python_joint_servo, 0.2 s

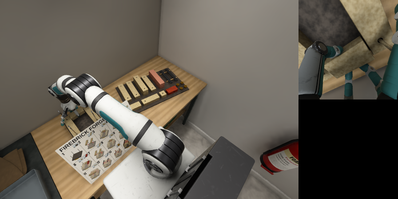R joints -12 68 58 0 54 12, 736 147 65, -1 0 -100, 100 1 -1, 47, tips 0 -31 146, 110 -36 130, 18 27 146, -18 26 146, -109 -35 131. Torso joints 781. Base. Camera -3 136 899, 43 -43 -79, -70 -71 0
arm.servo_j([-0.213, 1.183, 1.020, -0.002, 0.942, 0.206])
arm.gripper.move(0.047)
arm.move_thumb(0.000, -0.031, 0.146)
arm.move_index(0.110, -0.036, 0.130)
arm.move_middle(0.018, 0.027, 0.146)
arm.move_ring(-0.018, 0.026, 0.146)
arm.move_little(-0.109, -0.035, 0.131)
torso.move(0.781)
base.move(0.000, 0.000, 0.000)

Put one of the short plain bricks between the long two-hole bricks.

arm.servo_j([-0.213, 1.203, 1.012, -0.001, 0.928, 0.206])
arm.gripper.move(0.033)
arm.move_thumb(0.000, -0.001, 0.128)
arm.move_index(0.111, -0.036, 0.129)
arm.move_middle(0.003, 0.003, 0.132)
arm.move_ring(-0.004, 0.002, 0.132)
arm.move_little(-0.111, -0.036, 0.129)
